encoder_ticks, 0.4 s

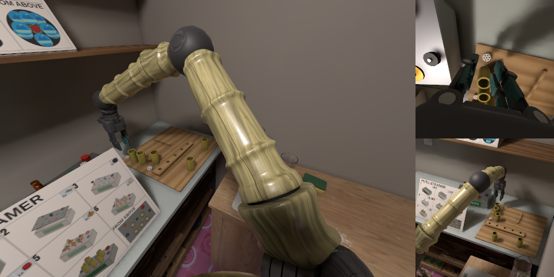R joints 127 10 32 75 -34 -63 11, 890 -78 113, -1 1 -100, 34 -94 -1, 35. Torso joints 536. Base. Camera 121 -54 573, 66 -50 -56, -60 -80 0
3489,2157,2411,2901,1659,1332,2169,35,536,0,0,2048

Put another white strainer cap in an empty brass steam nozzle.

3487,2157,2407,2902,1656,1338,2170,35,537,0,0,2048
